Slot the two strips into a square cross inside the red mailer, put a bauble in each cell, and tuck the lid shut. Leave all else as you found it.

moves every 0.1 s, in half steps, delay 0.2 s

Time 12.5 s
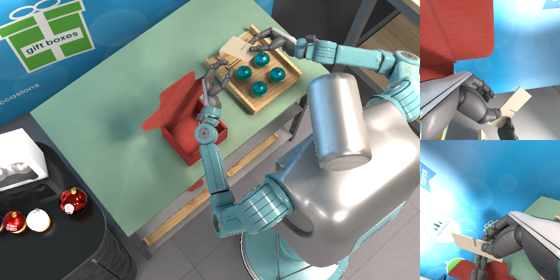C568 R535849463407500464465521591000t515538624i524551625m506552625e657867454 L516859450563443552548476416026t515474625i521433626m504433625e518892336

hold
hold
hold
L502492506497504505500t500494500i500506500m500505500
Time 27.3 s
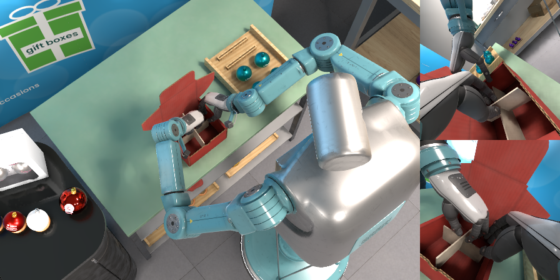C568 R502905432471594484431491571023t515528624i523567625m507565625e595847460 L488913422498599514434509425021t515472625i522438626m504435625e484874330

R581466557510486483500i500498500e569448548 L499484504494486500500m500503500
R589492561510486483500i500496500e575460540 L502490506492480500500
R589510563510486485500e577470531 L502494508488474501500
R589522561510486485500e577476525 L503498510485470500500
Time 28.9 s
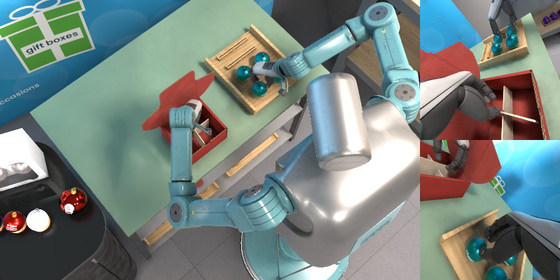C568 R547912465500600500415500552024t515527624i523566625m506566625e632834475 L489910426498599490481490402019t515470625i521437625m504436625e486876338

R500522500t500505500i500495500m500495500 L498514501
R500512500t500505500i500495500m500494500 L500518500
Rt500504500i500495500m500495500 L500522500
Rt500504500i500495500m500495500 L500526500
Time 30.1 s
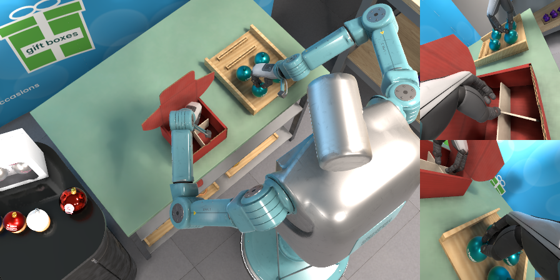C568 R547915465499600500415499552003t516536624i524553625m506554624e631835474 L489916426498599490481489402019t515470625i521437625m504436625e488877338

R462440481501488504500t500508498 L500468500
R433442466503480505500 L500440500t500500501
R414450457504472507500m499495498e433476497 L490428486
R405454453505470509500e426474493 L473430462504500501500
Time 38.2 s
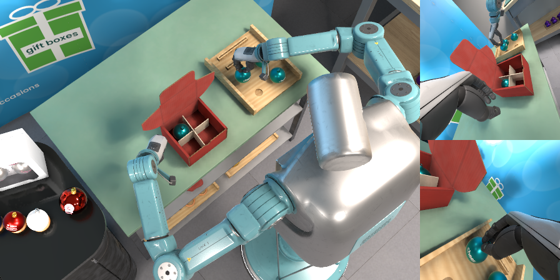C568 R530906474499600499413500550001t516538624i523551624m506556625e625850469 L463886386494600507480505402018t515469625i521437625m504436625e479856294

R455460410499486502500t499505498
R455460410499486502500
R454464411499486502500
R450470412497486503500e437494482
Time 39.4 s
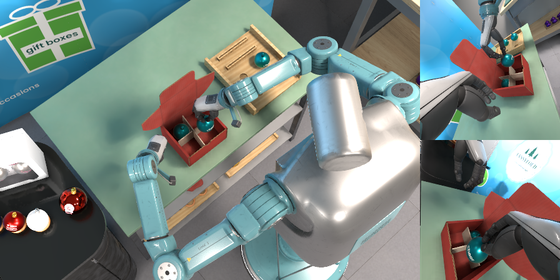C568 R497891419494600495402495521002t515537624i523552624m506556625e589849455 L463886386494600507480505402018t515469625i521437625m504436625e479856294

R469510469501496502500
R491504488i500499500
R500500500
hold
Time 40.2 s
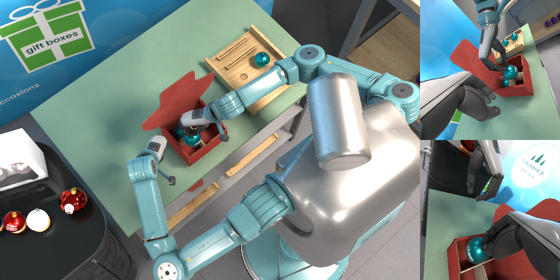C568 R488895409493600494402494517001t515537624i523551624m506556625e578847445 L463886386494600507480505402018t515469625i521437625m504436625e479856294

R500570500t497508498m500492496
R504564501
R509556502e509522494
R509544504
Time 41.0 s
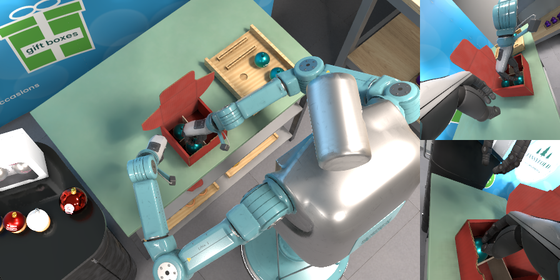C568 R489916410493600494402494517002t515537624i523552624m507556625e581857441 L463886386494600507480505402018t515469625i521437625m504436625e479856294

hold
Rt499504498m499496498
R501504502t500501500m500499500
Rt500499500i500501500m500501500
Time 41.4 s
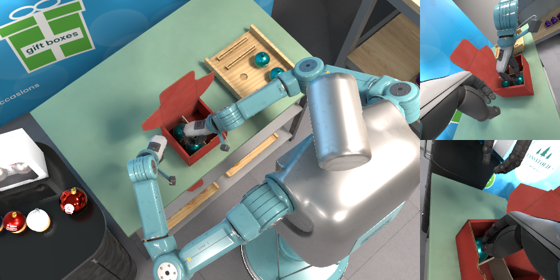C568 R489916410493600494402494517002t515537624i523552624m507556625e581857441 L463886386494600507480505402018t515469625i521437625m504436625e479856294

R501500502t500498500i500502500m500502500
R502478501t500498500i500503500m500503500
R505452503t500497500i500503500m500503500
R516440514500502500500t500493500i500510501m500509500
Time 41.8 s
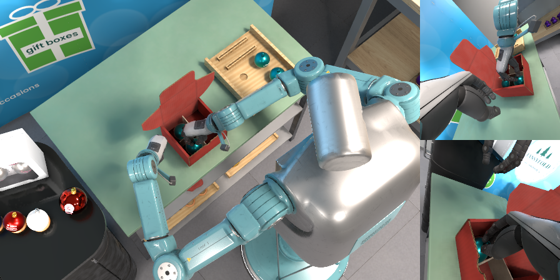C568 R489915410494600494402495517007t515534625i523554624m506558625e581856442 L463886386494600507480505402018t515469625i521437625m504436625e479856294

R533450531500506500500i500510501
R555472550499508498500i500509501e545484554
R571492566501510498500
R582500573501512496500
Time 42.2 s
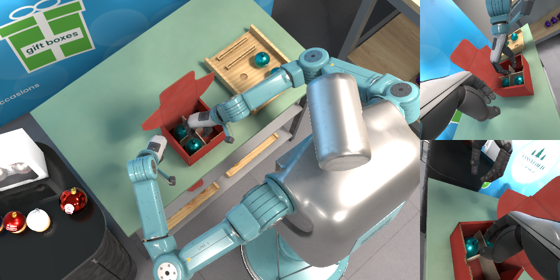C568 R495905416493600495402494520022t515528625i523564625m507566625e586853450 L463886386494600507480505402018t515469625i521437625m504436625e479856294

R584502573501512496500
R582502573501512498500e581494547
R582502573501512498500e584488542
R582502573501512496500e584486538
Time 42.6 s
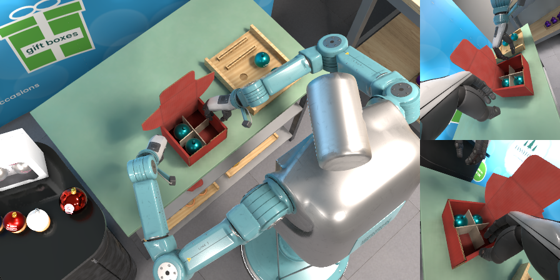C568 R512905432495600496404496529024t515527625i523566625m507567625e603852462 L463886386494600507480505402018t515469625i521437625m504436625e479856294

R581504572501512496500e585488531
R582504573501512498500e588486526
R582502573501512498500
R582500573501512496500
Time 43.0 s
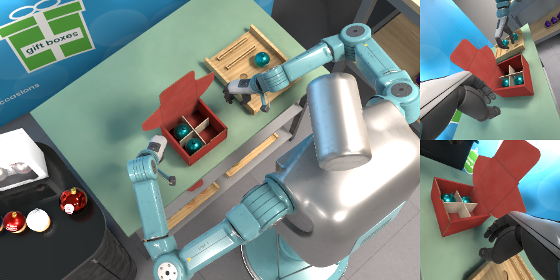C568 R529905447496600498407497537024t515527625i523566625m507567625e621850469 L463886386494600507480505402018t515469625i521437625m504436625e479856294

R582502573501512496500
R582502573501512498500
R582504573501512498500e582470499
R582502573501512498500
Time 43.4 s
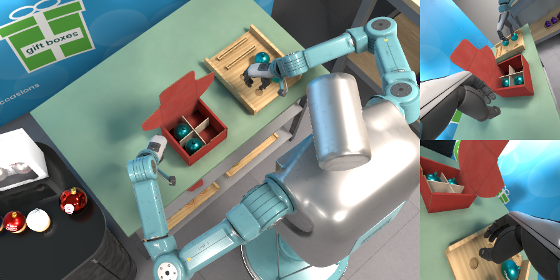C568 R547906463498600499411499545024t515527625i523566625m507567625e640846471 L463886386494600507480505402018t515469625i521437625m504436625e479856294

R579506570501510496500
R562524554501508498500
R538538535501506498500
R519530518
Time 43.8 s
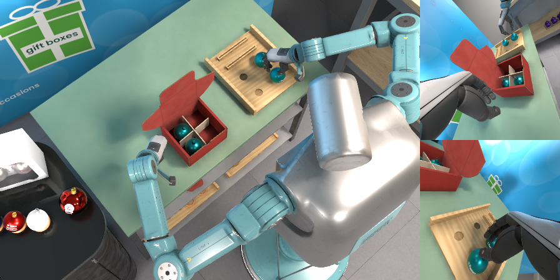C568 R562908477499600500414500551024t515527625i523566625m507567625e654841470 L463886386494600507480505402018t515469625i521437625m504436625e479856294

hold
hold
hold
R498514501t500506500i500495500m500495500
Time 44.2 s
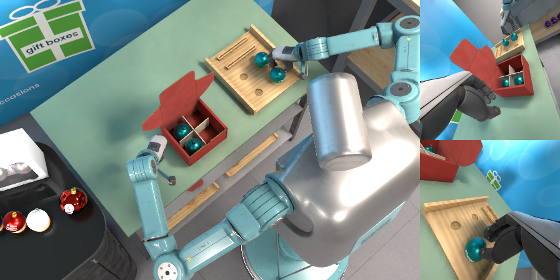C568 R565911480500600500415500552024t515527625i523566625m507567625e655842469 L463886386494600507480505402018t515469625i521437625m504436625e479856294

R500526500
R502522499t500506500i500495500m500495500
Rt500505500i500494500m500495500
Rt500505500i500495500m500495500
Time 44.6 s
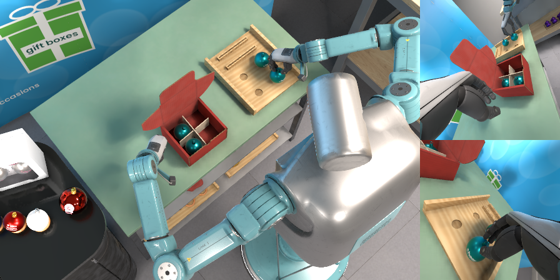C568 R564915480500600500415500552014t515533625i523561626m506562625e655843469 L463886386494600507480505402018t515469625i521437625m504436625e479856294

Rt500505500i500494500m500495500
Rt500500499i500494500m500494500
Ri500494500m500494500
Rt500499499i500498499m500495500
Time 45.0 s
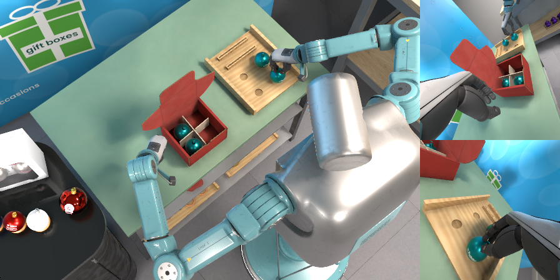C568 R564914480500600500415500552006t515535625i524555626m507557625e655843469 L463886386494600507480505402018t515469625i521437625m504436625e479856294

Rt500501500i500498499
Rt500506499i500497499m500500499
R499500498t501511497i499495499m500500499
R492478494500498500500t501513496i499494498m500498499
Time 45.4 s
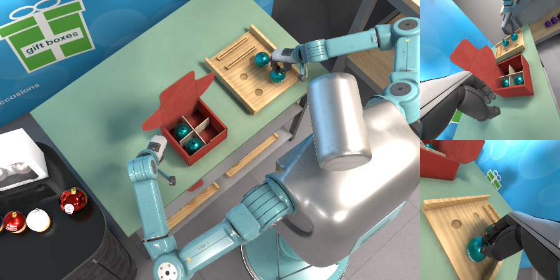C568 R564914480500600500415500552004t515534625i524553626m506553625e655843469 L463886386494600507480505402018t515469625i521437625m504436625e479856294

R478456487501494502500m499496498
R451450472502486501500t501506498i499496498e469482516
R428460455504478501500
R413466446506474500500m500496498
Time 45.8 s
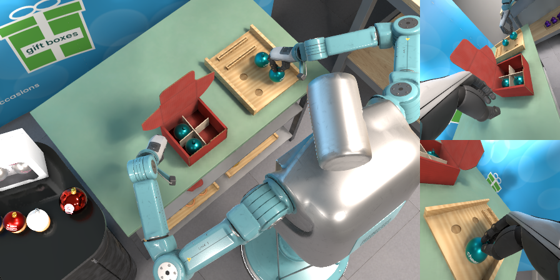C568 R561909478499600501413499550001t515537624i524551625m506555625e654842469 L463886386494600507480505402018t515469625i521437625m504436625e479856294

R411470445507474502500
R411470445505474503500
R411470447505474503500
R411470447507474502500e416490502
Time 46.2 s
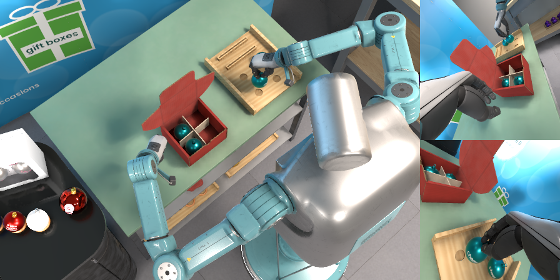C568 R541901465498600505405496531001t515536624i524551625m506554625e636842473 L463886386494600507480505402018t515469625i521437625m504436625e479856295

R411472447507472502500e413486498
R411472447505472503500e413486492
R413474445505474503500e413490486
R411476445507474504500e414488479
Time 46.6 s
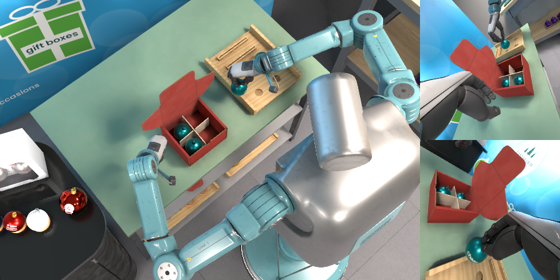C568 R523895454495600509401494511001t515536624i524551625m506554625e618840472 L463886386494600506480505402018t515469625i521437625m504436625e479856294

R411484445507474502500
R409492446505474503500
R411500445505474503500t502507498
R421508451505480503500t502508498i498496499m500495498
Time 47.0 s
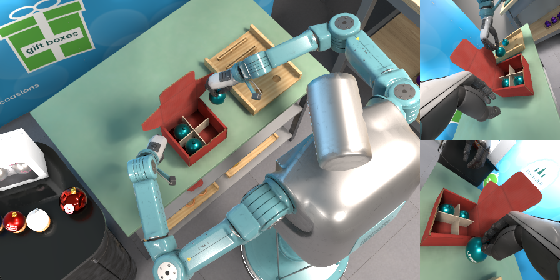C568 R504892442492599512401493492001t515536624i524551625m506554625e599838466 L463886386494600507480505402018t515469625i521437625m504436625e479856294

R437514457503488503500t502510498
R464512474501494502500t502510497i498495498
R487504491501498502500t502508498i499495498
Rt502506498i499496498m499496498
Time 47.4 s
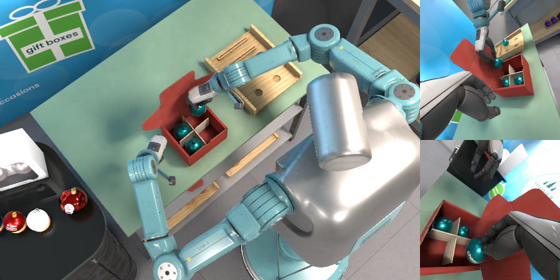C568 R491894433489599513402492481001t515537624i524551626m507555625e587839458 L463886386494600507480505402018t515469625i521437625m504436625e479856294

Ri499496499
hold
R501514502
R499536502e497512495
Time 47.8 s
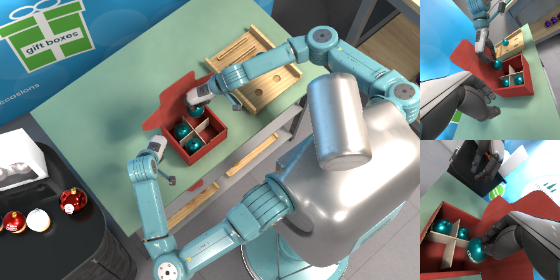C568 R491894433488598513402491481001t515537624i524552626m506554625e587839457 L463886386494600507480505402018t515469625i521437625m504436625e479856294

R499554502
R499562502
R500564500
R500564500
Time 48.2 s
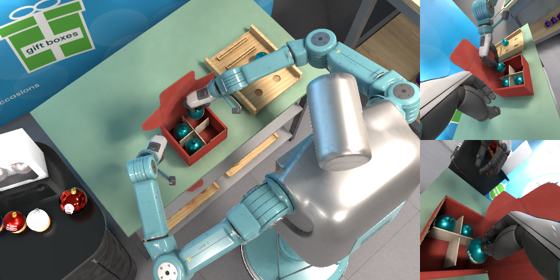C568 R490903434489599513402491482001t516537624i524551626m506554625e587844456 L463886386494600507480505402018t515469625i521437625m504436625e479856294

R500556500
R500542500
R500524500
hold
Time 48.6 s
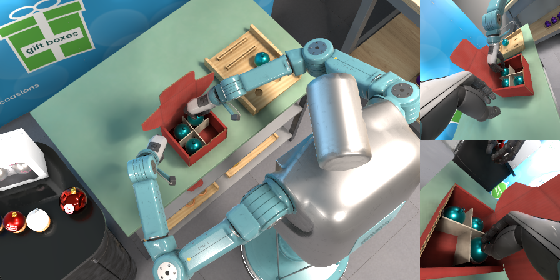C568 R490915434489598513402491482001t516537624i524551626m506554625e586850452 L463886386494600507480505402018t515469625i521437625m504436625e479856294

hold
hold
R500502500t500503499i499498499m500498499
Rt500501500i500499500m500499500
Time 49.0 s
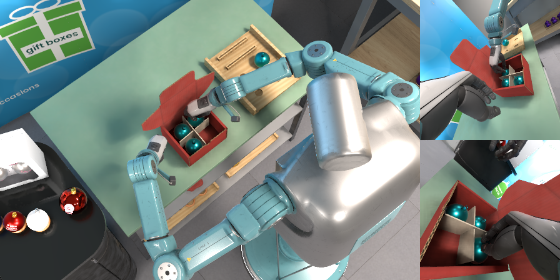C568 R490916434488598513402491482001t516537624i524551626m506554625e586851452 L463886386494600507480505402018t515469625i521437625m504436625e479856294

R500502500t500499500i500501500m500501500
R500498500t500499500i500502500m500502500
R502476499t500498500i500503500m500503500
R506452498t500498500i501506501m500504500
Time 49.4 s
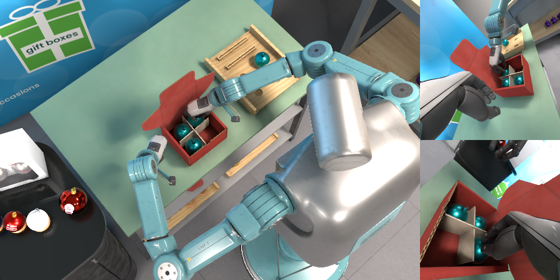C568 R490916434488598513402491482003t515535624i524551626m506555625e586851452 L463886386494600507480505402018t515469625i521437625m504436625e479856294

R518442506499504498500t500491499i502517499m500509500e516468529
R534450518498510499500t500491499i500517499m500509500e531470537
R558470538496516499500t500494500i500512499
R576490554495522497500t500499501
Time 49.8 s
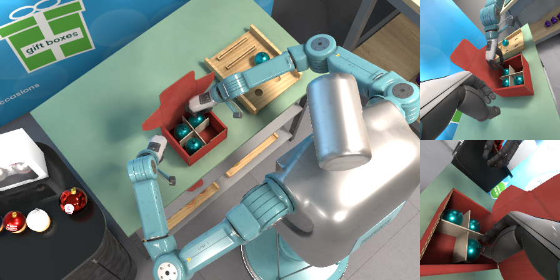C568 R494906435489599513402491485019t515528624i524561626m506563625e590846457 L463886386494600507480505402018t515469625i521437625m504436625e479856294

R586500560493526498500i500501500m501501500
R589502561493526498500
R587502564493526498500t500501500e585498531
R584502569495526497500e581492526
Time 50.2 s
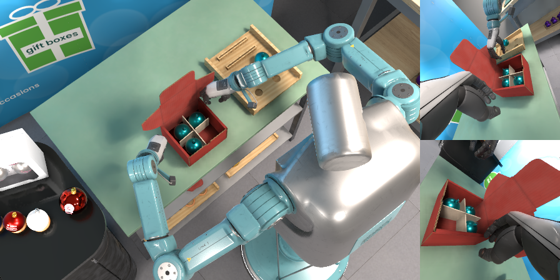C568 R511904447492599510400492502025t515527625i524566625m506566625e607847466 L463886386494600507480505402018t515469625i521437625m504436625e479856294

R578504575495526497500e578490521
R572504578493526496500
R568502583493526496500
R564502586493526498500
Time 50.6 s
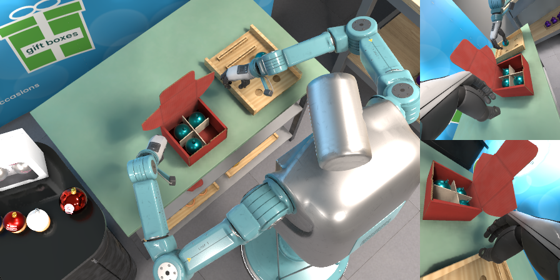C568 R528905463496600507403494521024t515527625i524567625m507566625e623845471 L463886386494600507480505402018t515469625i521437625m504436625e479856294

R563504589495526497500
R561504589495526497500
R559502590495526497500e542482503
R558506586495524497500e536482503
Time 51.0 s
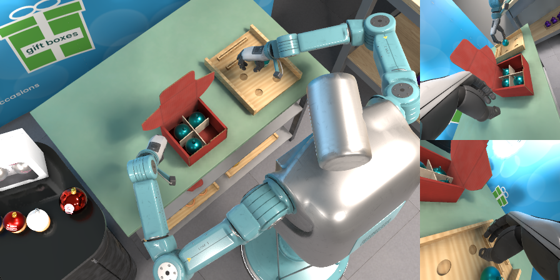C568 R541906481499600503408497540024t515527625i524567625m507566625e635843472 L463886386494600507480505402018t515469625i521437625m504436625e479856294

R545522567496518499500
R530540542498512499500
R513530519
R503512505500502500500
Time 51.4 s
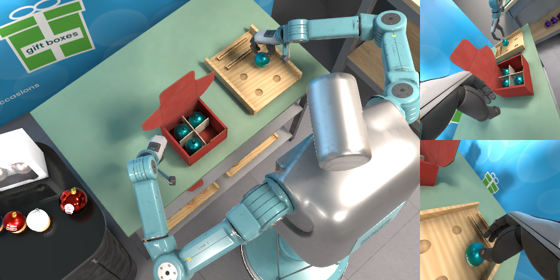C568 R550909495500600500414500551024t515527625i524567625m507566625e640841473 L463886386494600507480505402018t515469625i521437625m504436625e479856294

hold
hold
hold
R499514498t500506499i500496500m500496500 L500496506505500495500t500505499i500495500m500496500
R499524498 L497490511510500491500t500511499i500489500m500490500
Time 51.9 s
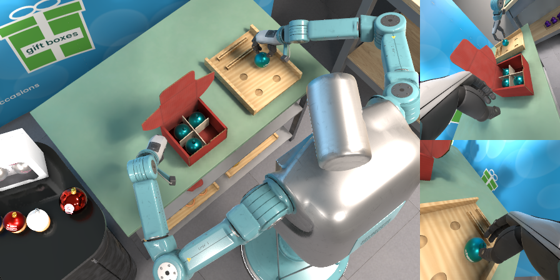C568 R551911496500600500415500553024t515527625i524567625m507566625e641843472 L463886386494600507480505402018t515469625i521437625m504436625e479856294

R500520500t500505500i500495500m500496500 L496486516513500488500t500516500i500485500m500485500
Rt500503500i500495500m500496500 L496486516515500486500t500515500i500485500m500485500
Rt500503500i500495500m500496500 L496484518515498486500t500510500
R500500500t500504500i500495500m500496500 L497484519517498485500
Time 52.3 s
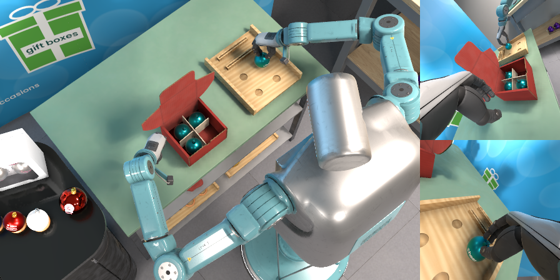C568 R551915496500600500415500553015t515532624i524562625m507562625e640844472 L463884389501599514480514403042t515481624i521425625m504425625e480859296

Rt500504500i500495500m500495500 L497484521517500485500i500499500
Rt500504500i500495500m500495500 L495484520517500485500
Rt500499500i500495500m500495500 L495484520516500483500
Ri500495500m500495500 L495484520518500483500
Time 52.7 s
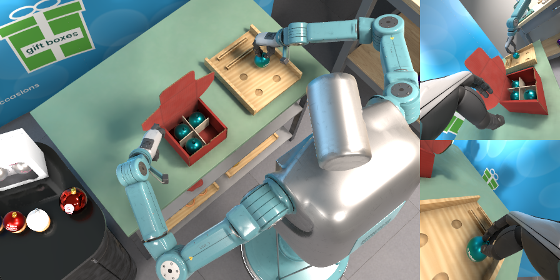C568 R551915496500600500415500553007t515535625i524556626m507558625e640844472 L462880393511596525483527405056t515488624i521418625m504418625e481862299

Rt500501499i500499499m499500500 L497484519518500483500
R501500498t500508498i499498499m500501500 L497484521517498485500
R495478489500498500500t501513497i499498499m500500499 L497484521517498485500
R486454477500496500500t501513496i498496498m500497498 L497484519517500485500
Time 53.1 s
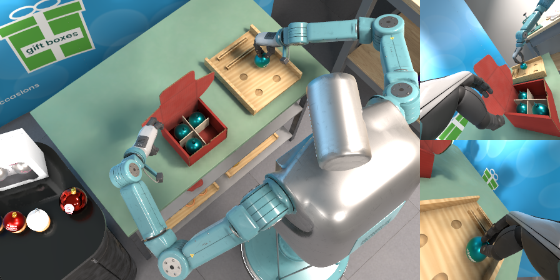C568 R551914496500600500415500553005t515534625i524553626m506554625e640844472 L462876398523590538488541410056t515488624i521418625m504418625e482866303

R467448453500492500500t501510497i498494498m499495498 L495484520519500485500
R452460428500488500500t501505498i499495498m499496498 L495486520516500483500
R442468414500486500500e458494505 L495486520516500483500
R439470411500486500500 L497484519517498485500
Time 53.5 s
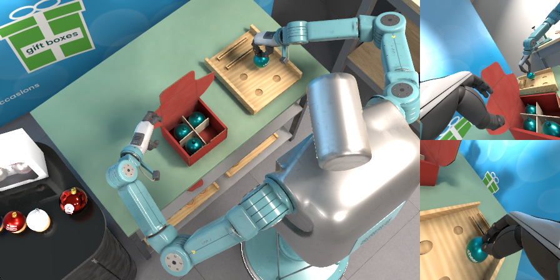C568 R546907489500600500413500549002t515538624i524554626m506555625e638842473 L461873403532581549493553416056t515488624i521418625m504417625e484870308

R441470410499486498500t501507498 L497486521519498485500
R441470410500486500500 L497486521518500483500
R441470412498486501500 L497486521516500483500
R441472412498486501500e432496493 L497486521517500485500
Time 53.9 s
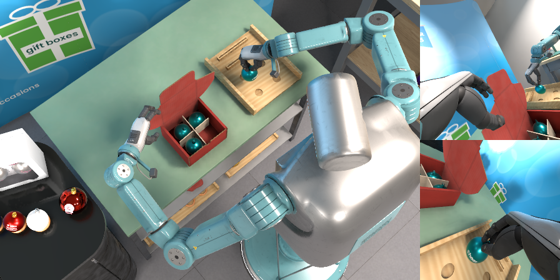C568 R534900470500600500408500540002t515537624i524553625m506555624e626842473 L461869407540570559500564423056t515488624i521418625m504417625e485874313

R441472410500486500500e427492488 L497484521517500485500
R441474410500486500500e423494483 L497486519516498483500
R441478410500486500500 L497486519516498483500
R440484408500486500500 L497488521517500485500
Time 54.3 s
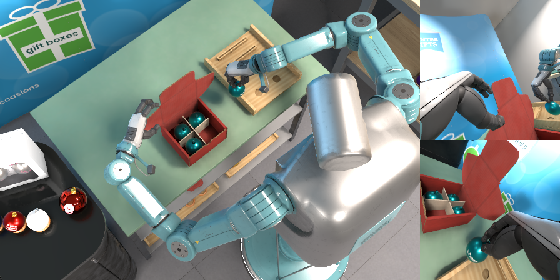C568 R522894451500600500405500531002t515537624i524553625m506555624e612841470 L460865412548558566508572431056t515488624i521418625m504417625e487876319

R438490409500486500500 L497486519517500485500
R439498411500486500500 L498488517515500488500
R444508422501490502500e431506458 L500490515511498489500
R451516439499494502500e444506461 L499492513510500491500
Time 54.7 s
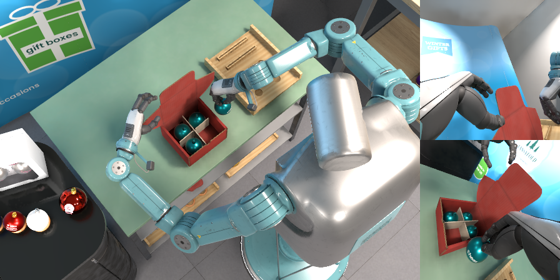C568 R510891432501600500402500521002t515537624i524553625m506555624e595842462 L460862417553544573517579441056t515488624i521418625m504417625e489879326

R470512465 L498494509505500495500
R489504489500498500500
R500500500
hold
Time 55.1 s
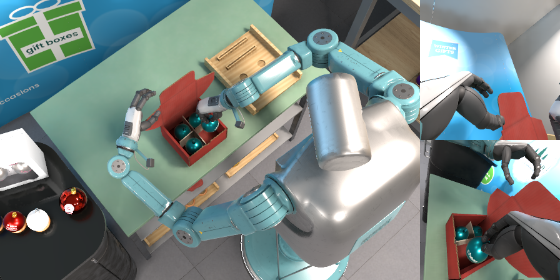C568 R501893421500600500401500517002t515537624i524553625m506555624e587843457 L460860419555537575521581445056t515488624i521418625m504417625e490879328

hold
R498524501
R498548501
R498562501
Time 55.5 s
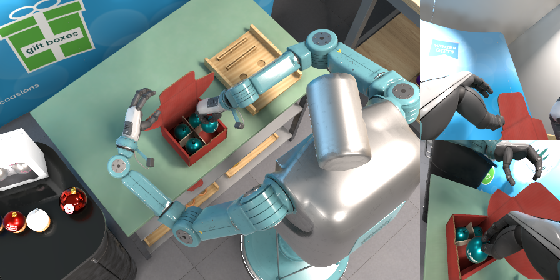C568 R501894421500600500401500516002t515537624i524553625m506555624e587843457 L460860419555537575521581445056t515488624i521418625m504417625e490879328

R499564502
R500566500
R500564500
R500550500
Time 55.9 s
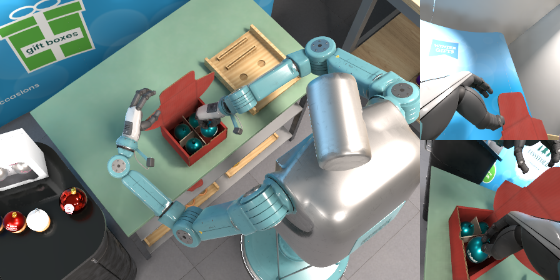C568 R501908421500600500401500516002t515537624i524553625m506555624e588851453 L460860419555537575521581445056t515488624i521418625m504417625e490879328

R500532500e500510494
R500516500
hold
hold
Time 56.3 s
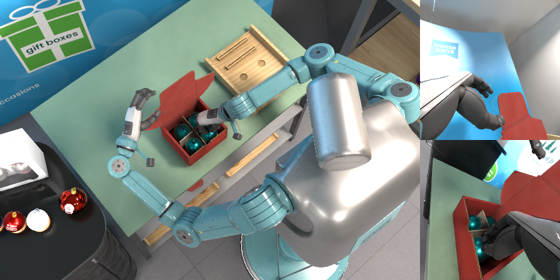C568 R501916421500600500401500516002t515537624i524553625m506555624e588854452 L460860419555537575521581445056t515488624i521418625m504417625e490879328

Rt501505499m500498500 L497518505
R500504500t500502500i500499500m500499500 L494536508
Rt500499500i500501500m500501500 L492544510
R500500500500502500500t500499500i500502500m500502500 L492540510
